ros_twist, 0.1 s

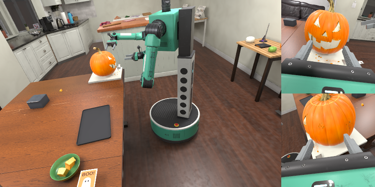R 716 14 1005, -17 89 -42, 98 18 -1, 80. L 448 118 960, 93 36 -3, 36 -93 -1, 80. Base. Camera -406 1409 1489, 42 -73 -54, -89 -43 -12

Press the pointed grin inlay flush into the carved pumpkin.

finished: true
